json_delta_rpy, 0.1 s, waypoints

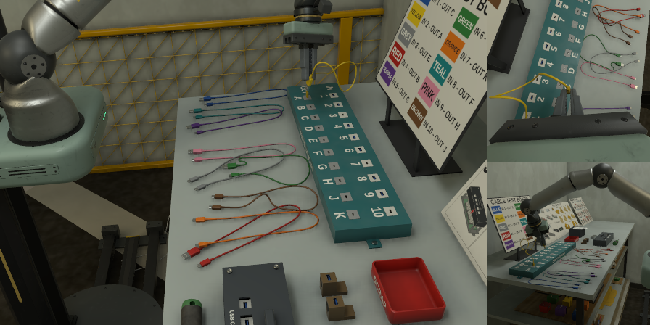R 644 95 134, -7 -46 -89, -93 -29 22, 6. Camera 432 -1041 656, 3 83 -55, 100 -7 -5

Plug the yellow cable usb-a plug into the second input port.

{"arm": {"position": {"x": 55.5, "y": 10.6, "z": -18.9}, "rotation": {"roll": 1.5, "pitch": -16.0, "yaw": -13.8}, "grip": 0.05}}
